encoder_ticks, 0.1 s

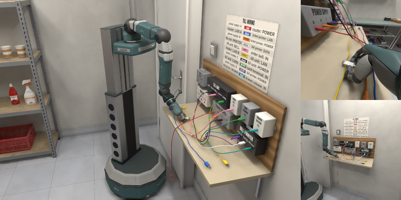R joints 19 89 96 -56 52, 569 -137 878, 52 32 -79, 53 -85 0, 4, tips 18 33 106, 18 60 108, 6 44 68. Torso joints 936. Base. Camera 1194 -1406 1664, -53 74 -41, 82 57 -3
2264,3059,3137,1415,2642,4,18,33,106,18,60,108,6,44,68,936,0,0,2048

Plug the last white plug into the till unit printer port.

2264,3055,3141,1415,2642,0,19,40,102,20,51,104,6,44,65,936,0,0,2048
